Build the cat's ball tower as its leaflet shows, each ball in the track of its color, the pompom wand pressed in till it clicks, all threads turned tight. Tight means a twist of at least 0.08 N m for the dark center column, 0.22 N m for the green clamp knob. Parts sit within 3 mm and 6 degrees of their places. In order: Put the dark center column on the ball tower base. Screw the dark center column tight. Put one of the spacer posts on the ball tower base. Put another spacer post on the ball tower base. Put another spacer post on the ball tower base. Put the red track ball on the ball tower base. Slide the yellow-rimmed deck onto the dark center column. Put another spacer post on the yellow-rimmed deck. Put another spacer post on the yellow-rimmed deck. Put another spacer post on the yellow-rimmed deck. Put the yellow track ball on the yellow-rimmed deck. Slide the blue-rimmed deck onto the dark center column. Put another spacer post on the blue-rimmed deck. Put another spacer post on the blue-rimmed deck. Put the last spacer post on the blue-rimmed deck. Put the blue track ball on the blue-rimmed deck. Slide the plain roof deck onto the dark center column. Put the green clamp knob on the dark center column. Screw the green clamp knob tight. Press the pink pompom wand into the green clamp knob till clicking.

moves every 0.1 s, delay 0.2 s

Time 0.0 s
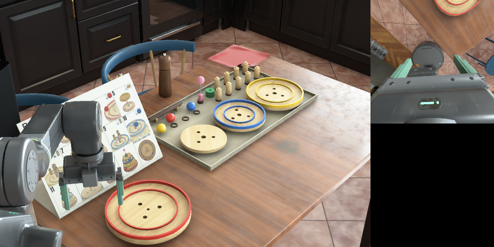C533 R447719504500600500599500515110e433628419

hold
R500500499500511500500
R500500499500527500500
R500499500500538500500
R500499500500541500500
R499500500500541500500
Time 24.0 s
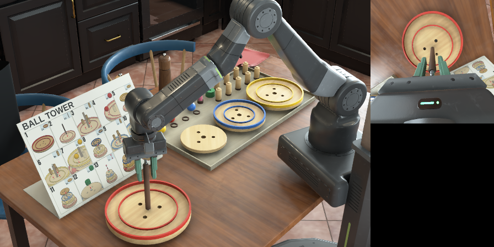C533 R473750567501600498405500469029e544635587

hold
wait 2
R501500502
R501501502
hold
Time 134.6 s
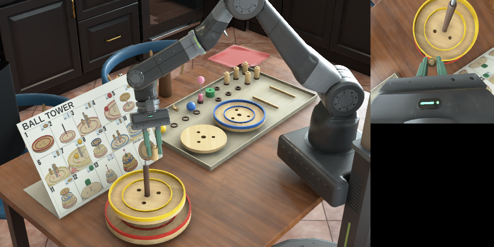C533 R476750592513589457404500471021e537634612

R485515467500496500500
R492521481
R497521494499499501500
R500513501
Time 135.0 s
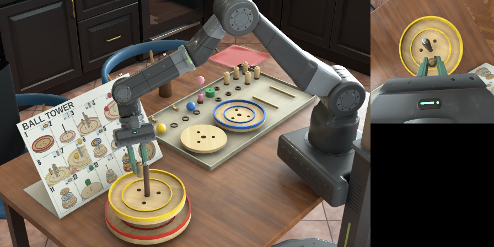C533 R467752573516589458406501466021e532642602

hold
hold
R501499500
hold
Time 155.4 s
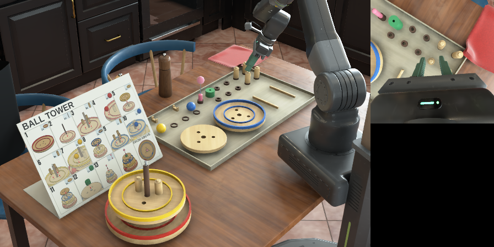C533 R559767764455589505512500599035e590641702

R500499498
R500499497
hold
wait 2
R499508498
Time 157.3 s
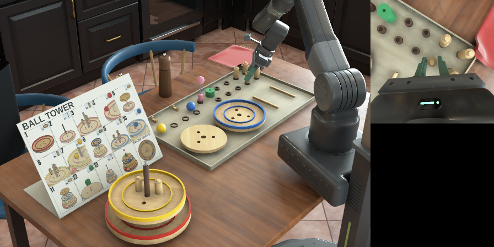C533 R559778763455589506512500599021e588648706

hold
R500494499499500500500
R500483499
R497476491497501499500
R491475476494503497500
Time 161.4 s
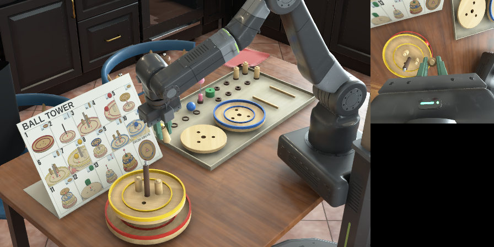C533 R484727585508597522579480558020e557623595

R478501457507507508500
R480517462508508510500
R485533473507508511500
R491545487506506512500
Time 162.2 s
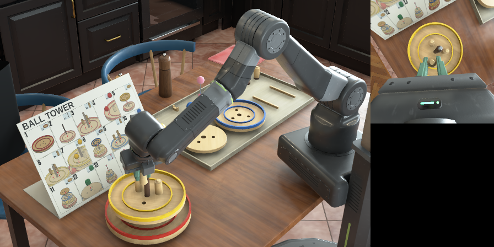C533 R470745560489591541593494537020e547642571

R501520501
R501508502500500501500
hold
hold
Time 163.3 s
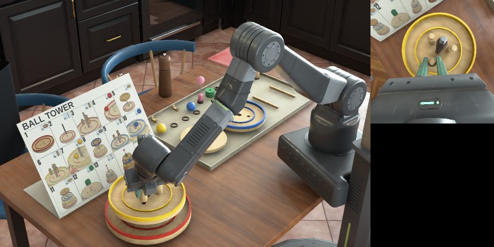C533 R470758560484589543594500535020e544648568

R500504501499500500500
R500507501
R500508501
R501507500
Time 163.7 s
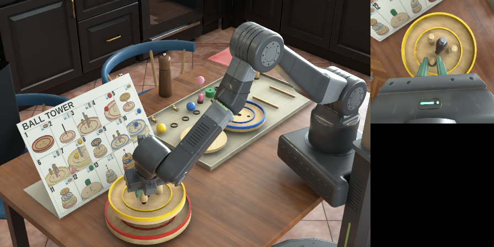C533 R470759560484589542594500535020e544649568

hold
hold
hold
R500501502500500500510
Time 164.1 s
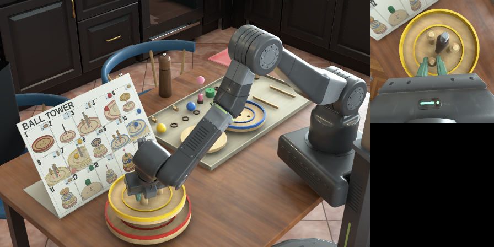C533 R470761560484589542594500535020e543650567

hold
hold
hold
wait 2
R501491501
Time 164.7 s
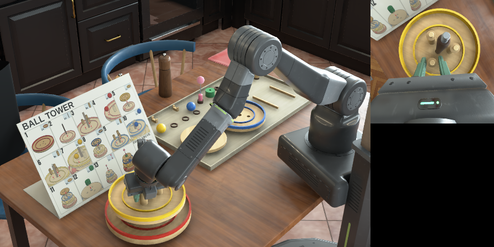C533 R470762560484589543594500535030e542650567

R501478501
R501465501499500500516
R501456500497501500500
R501452506496502499500
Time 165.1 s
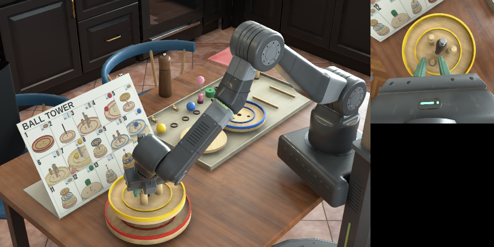C533 R470756560484589542594500535030e544648568

R502453516495502498500
R503466530495502498500
R503485545495503499500
R504499553495503499500
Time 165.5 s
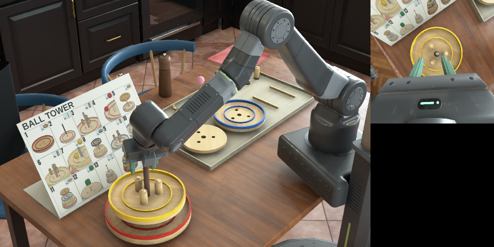C533 R471736564487592537595501533046e550637575

R504503556496502499500
R505504555496502499500
R505504555496502499500
R505504555496502499500
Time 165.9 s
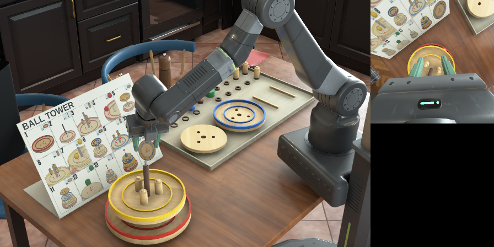C533 R472735587489594531596501529046e551629588

R505504555495502499500
R505504554495502499500
R504503554496502499500
R505504555496502499500
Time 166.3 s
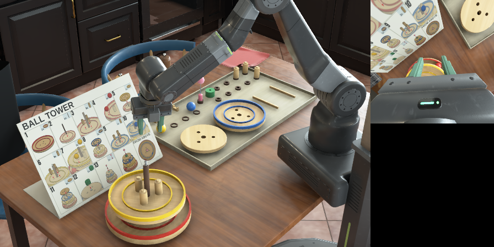C533 R473737610492597524597502526046e551625601

R505504555496502499500
R505504555496502499500
R504504554496502499500
R505503554496502499500
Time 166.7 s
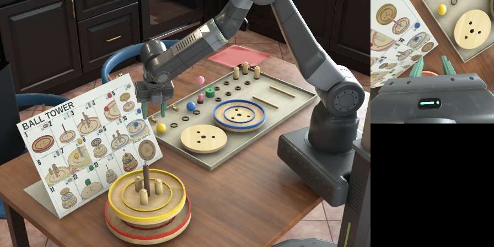C533 R474740634494598518597501523046e550624614

R505503554496502499500
R505505553496502499500
R505509553496502499500
R505518546496502499500
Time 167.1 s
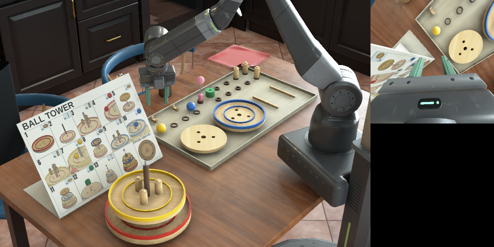C533 R476741657496599512598501520046e547625626

R504533534495503498500
R502545519495503499500
R502551507496502499500
R502545500497501499500
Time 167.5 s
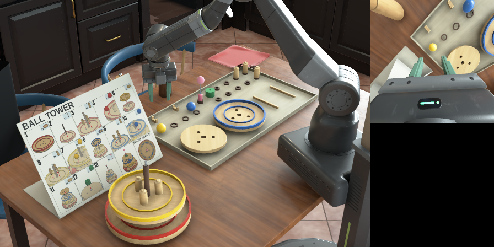C533 R477752675499600504599500516046e541632639

R501533498498501500500
R501519499
hold
R501501499
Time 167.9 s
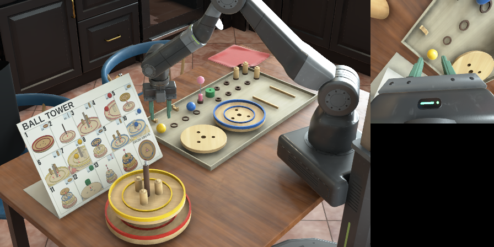C533 R477770675500600500599500514046e532643644

hold
R501499500
hold
hold
R502498498
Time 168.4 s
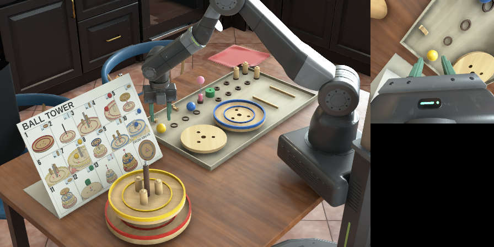C533 R477771675500600500599500514046e531644644

hold
hold
hold
R501513499
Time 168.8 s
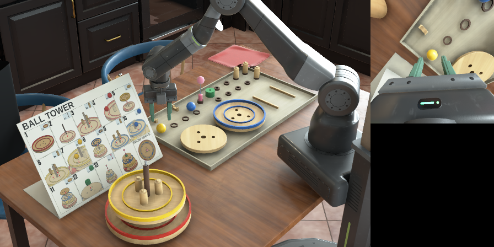C533 R477771675500600500599500514046e532643644

R501525499
R501526499
R500517499
R501508499
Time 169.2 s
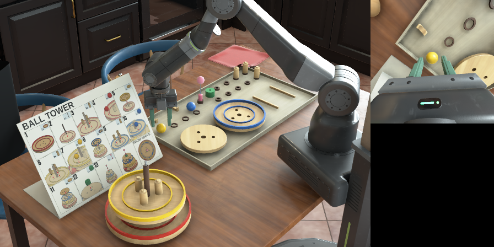C533 R477778675500600500599500514046e529647644

hold
hold
R501499500500500500460
R501500500500500500460
R501499500500500500460
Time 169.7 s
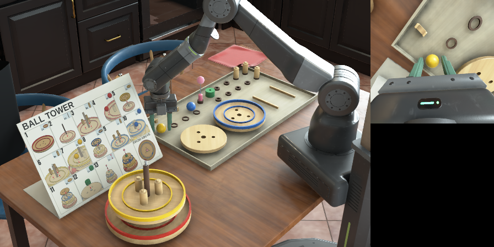C533 R477781675500600500599500514046e527650645

R501499500500500500460
R501499500500500500490
R501499499500500500490
R501497499500500500490
R501488499
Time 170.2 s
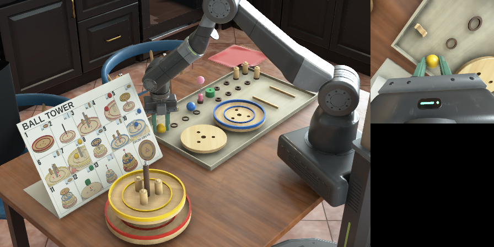C533 R477781675500600500599500514033e527650645

R501477500
R501464500
R501454500
R502448499
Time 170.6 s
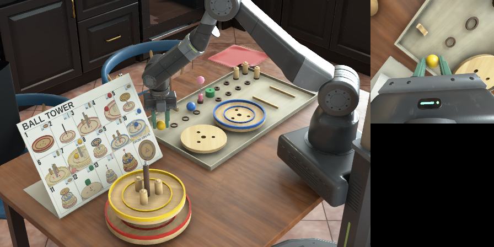C533 R477777675500600500599500514033e529647644

R501447497
R500449490
R499454480500500500500
R497467466
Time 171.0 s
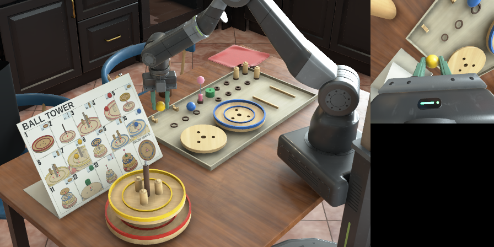C533 R477756674500600500599500514033e538635642

R496483454
R496498449
R496506448
R495510448
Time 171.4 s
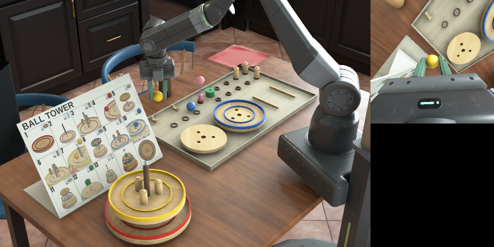C533 R475742661500600500599500514033e545628633

R495511448
R496511448
R496510448
R496510448
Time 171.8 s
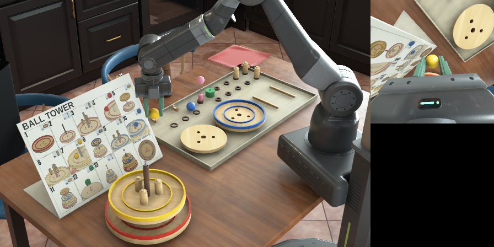C533 R474746638501600501599499514033e543628622

R495511448
R495511448
R495511448
R496511449
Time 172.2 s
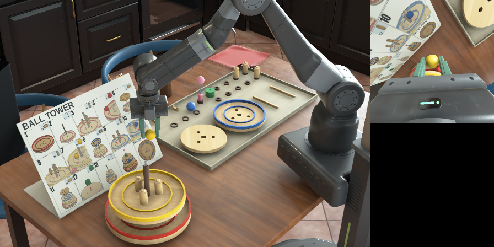C533 R472751616501600501599499514033e541631610

R496510453
R497512467
R499513482
R500509494
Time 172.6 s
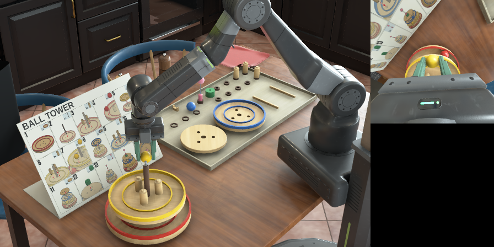C533 R470756594501600501599499514033e539635599

hold
hold
hold
hold
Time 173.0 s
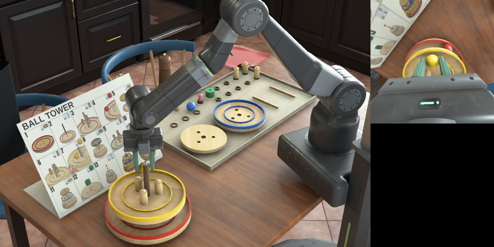C533 R469759589500600500599500514033e538638596

R501500501
R501501501
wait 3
R500503500
R500507499
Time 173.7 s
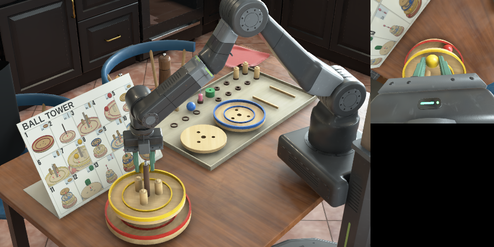C533 R469760589500600500599500514033e537638596

R500508499
R501506500
R501503501
hold
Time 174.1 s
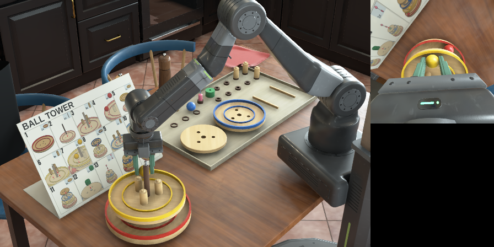C533 R469763589500600500599500514033e536640595

hold
R501500500500500500510
hold
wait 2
R500497501500500500511
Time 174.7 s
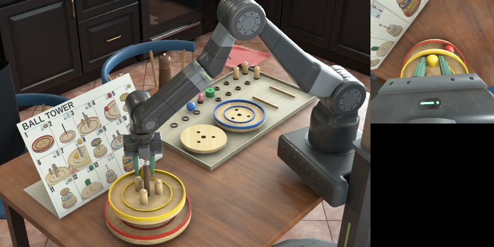C533 R469763589500600500599500514033e536640595

R500485501
R502474503
R508472513500502500500
R515480525500505500500
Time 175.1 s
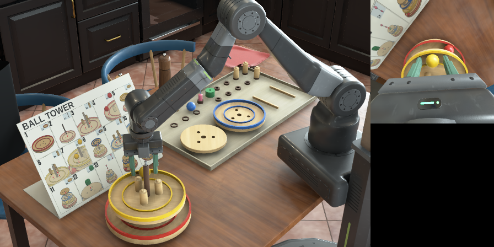C533 R469761589501600500599499514054e537639595

R521492537500506500500
R526502545500505499500
R527506548500505499500
R528506548500505499500
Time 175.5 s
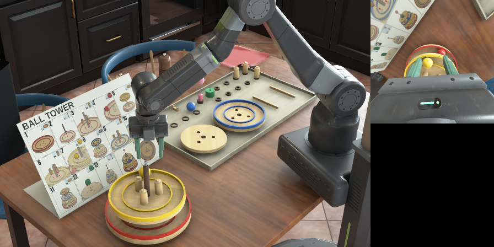C533 R474753599500600500600500509054e543631602

R528506548500505499500
R528507548500505499500
R527507547500505500500
R527506547501505500500
